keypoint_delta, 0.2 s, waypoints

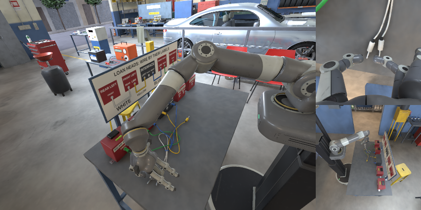R -96 645 340, 7 100 -7, 95 -8 -31, 24, tips 0 -25 158, 30 125 157, 0 22 160, -30 123 159. Base. Camera 679, -5 58 81, 100 8 0

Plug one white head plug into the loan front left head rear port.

R498517493503500499492501496t500500500i500500500m500500500r500503497
